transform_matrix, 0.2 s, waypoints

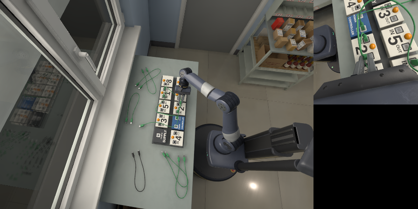R 446 -242 854, 0 58 -81, 100 -1 0, 12. Base. Camera 559 245 1935, 5 -38 -93, -99 -13 -1
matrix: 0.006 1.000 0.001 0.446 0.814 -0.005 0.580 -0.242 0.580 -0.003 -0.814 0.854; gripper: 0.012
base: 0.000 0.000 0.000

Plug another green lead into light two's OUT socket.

matrix: 0.005 1.000 0.002 0.456 0.814 -0.005 0.581 -0.239 0.581 -0.001 -0.814 0.855; gripper: 0.000
